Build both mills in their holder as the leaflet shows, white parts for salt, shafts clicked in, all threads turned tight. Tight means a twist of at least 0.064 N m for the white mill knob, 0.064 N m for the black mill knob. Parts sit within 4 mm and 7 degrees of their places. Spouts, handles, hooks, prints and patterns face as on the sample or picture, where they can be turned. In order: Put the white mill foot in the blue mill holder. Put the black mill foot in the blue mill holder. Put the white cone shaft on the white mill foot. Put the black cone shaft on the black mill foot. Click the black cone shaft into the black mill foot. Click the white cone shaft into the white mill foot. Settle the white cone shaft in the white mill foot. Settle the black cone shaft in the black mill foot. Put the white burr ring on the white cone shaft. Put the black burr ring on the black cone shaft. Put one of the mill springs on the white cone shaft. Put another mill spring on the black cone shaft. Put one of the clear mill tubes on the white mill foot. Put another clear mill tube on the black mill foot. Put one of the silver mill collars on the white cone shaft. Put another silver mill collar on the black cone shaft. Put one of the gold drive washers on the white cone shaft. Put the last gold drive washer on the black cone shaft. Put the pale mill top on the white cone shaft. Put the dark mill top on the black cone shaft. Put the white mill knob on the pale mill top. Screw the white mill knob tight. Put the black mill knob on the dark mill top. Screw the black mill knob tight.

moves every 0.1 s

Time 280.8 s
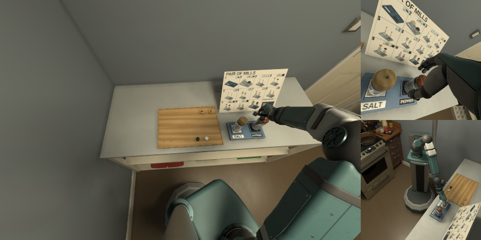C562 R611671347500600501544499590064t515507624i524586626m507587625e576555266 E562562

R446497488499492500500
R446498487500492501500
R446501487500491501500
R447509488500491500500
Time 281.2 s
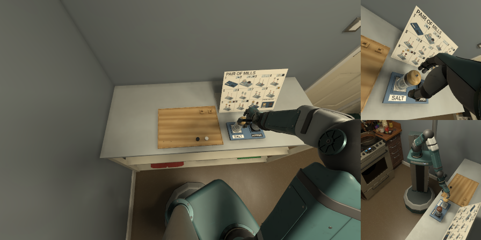C562 R589671341500600501533499595064t515507624i524586626m507587625e567548263 E562562

R449517489500491500500
R451525490499491501500
R454530491499491501500
R456534491500491500500
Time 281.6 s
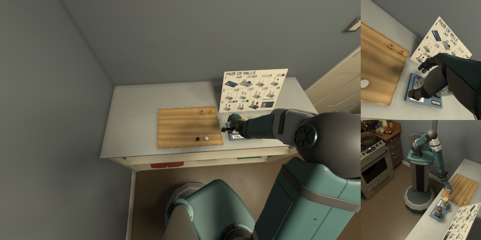C562 R570682336500600500520500598064t515507624i524586626m507587625e560550267 E562562

R457535490500491500500
R457534490500491501500
R457534490500492501500
R462530491500492501500
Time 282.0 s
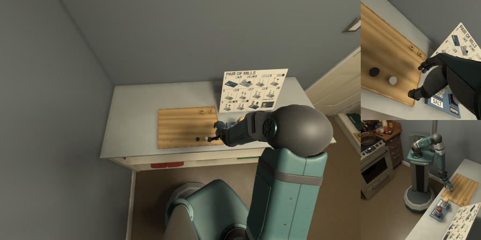C562 R553697331500600500507500600064t515507624i524586626m507587625e554558276 E562562

R468525493500493500500
R478516495500495500500
R487509497500497500500
R494504499
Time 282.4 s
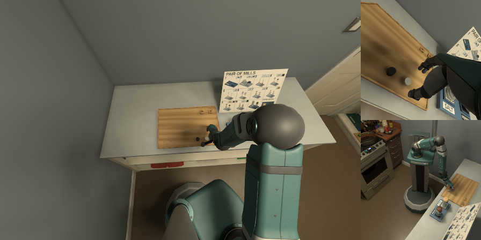C562 R545703329500600500501500600064t515507624i524586626m507587625e549564280 E562562

hold
R499500500
hold
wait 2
R499502500t500513500i500489500m500488500
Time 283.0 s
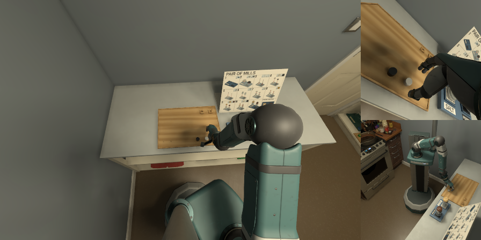C562 R545703329500600500501500600064t515507624i524586626m507586625e548565281 E562562

R499504500
R498507500i500489500m500489500
R497510500500499500500t500504499i500499499m500498499
R496514500t500502500i500497500m500498500
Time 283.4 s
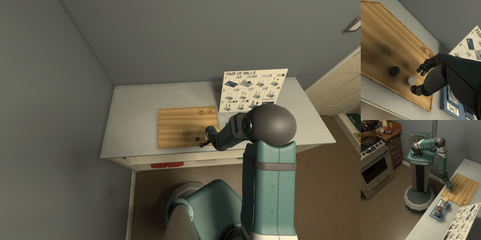C562 R544707329500600500500500600041t515520624i524575625m507575625e548567282 E562562

R496515501t500501500i500497500m500498500
R498514501t500506499i499494499m500495499
R499512500t500502500i500499500m500499500
R499510500t500499500i500501500
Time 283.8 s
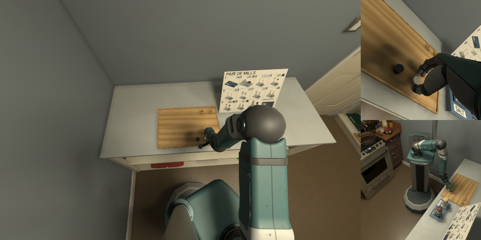C562 R543712330500600500500500600034t515523624i524571625m507572625e547572285 E562562

R500507500t500497501
R500505499
hold
hold
R500500500
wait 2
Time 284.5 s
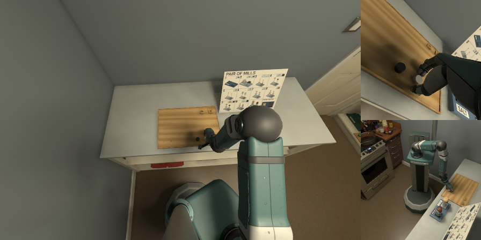C562 R543714330500600500500500600038t515520625i524573625m507573625e547575286 E562562

hold
Rt500506500i500495500m500495500
hold
Rt500506500i500495500m500495500
Rt500505500i500495500m500495500
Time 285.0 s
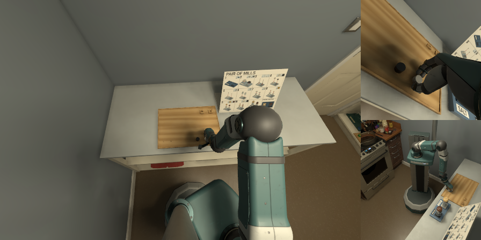C562 R543714330500600500500500600027t515526625i524568625m507568625e547575286 E562562

Rt500505500i500495500m500495500
Rt500505500i500495500m500495500
Rt500505500i500495500m500495500
Rt500500499i500495500m499500500
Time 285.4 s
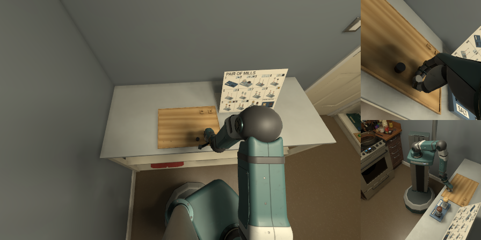C562 R543714330500600500500500600019t515529625i524563626m507564626e547575286 E562562

Rt500503499i500499500m500499499
Rt500508498i499499499m500497498
Rt501510498i499498499m500496499
hold
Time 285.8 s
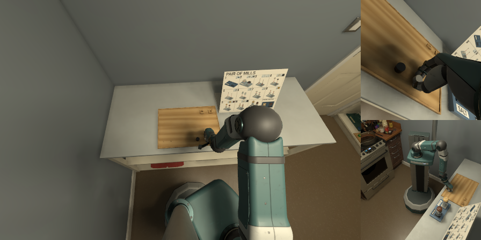C562 R543714330500600500500500600018t515530624i524563625m507564625e547575286 E562562

R500496500
R501490500m500495498
R507482502500501500500t500507498
R515475505500503500500
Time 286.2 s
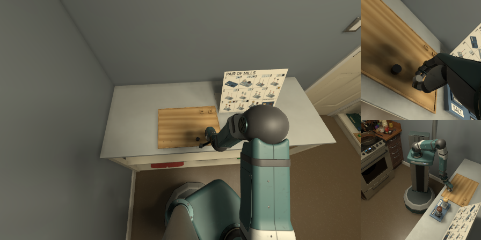C562 R545709330500600500501500600018t516530624i524563626m507564625e548571285 E562562

R524468508500506500500
R532465510500507500500
R536465511500508500500
R538465512500508500500
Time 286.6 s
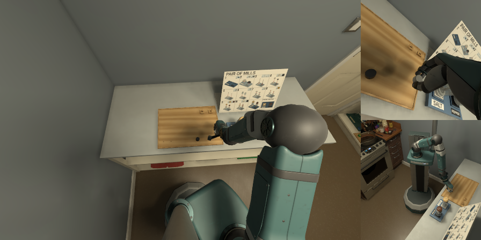C562 R557695335500600500511500599018t515530624i524563626m507563625e554560277 E562562

R538464512500508500500
R538464511500507500500t500508498i499496499
R539465511500507500500
R540466512500507500500t501509498
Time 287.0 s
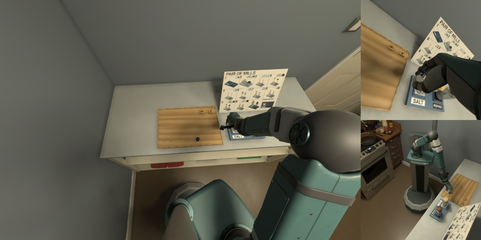C562 R573680340500600500522500597018t515530624i523562625m507563625e560552269 E562562

R541468513500507500500
R542471513500507500500
R540477512500507500500
R535482510500506500500
